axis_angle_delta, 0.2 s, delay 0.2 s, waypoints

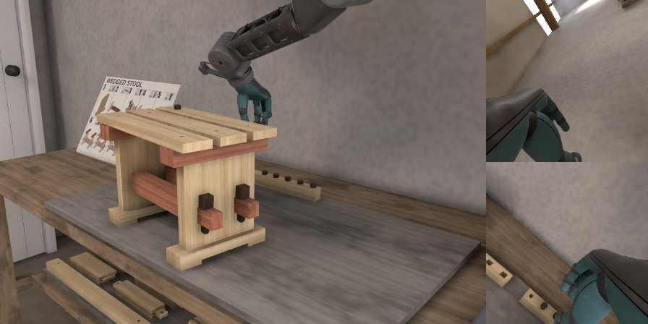R 305 -207 184, -4 -5 -100, 76 -65 1, 29, tips 15 25 124, 24 69 126, 6 69 125, -10 41 66. L 391 -264 987, 69 -72 0, 64 61 -47, 22, tips 16 -21 124, 15 -72 125, 7 -43 74, -10 -40 66. Base. Camera -875 -135 422, 96 -4 -27, -4 -100 0

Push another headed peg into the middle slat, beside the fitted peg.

right position: 2.3 -3.3 -5.4; rotation: -0.14 0.12 -0.98 4.2; gripper: 2.8; thumb: 0.0 0.1 0.0; index: 0.0 0.0 0.0; middle: 0.0 -0.1 0.0; ring: 0.0 0.0 -0.1
left position: 0.0 0.0 0.0
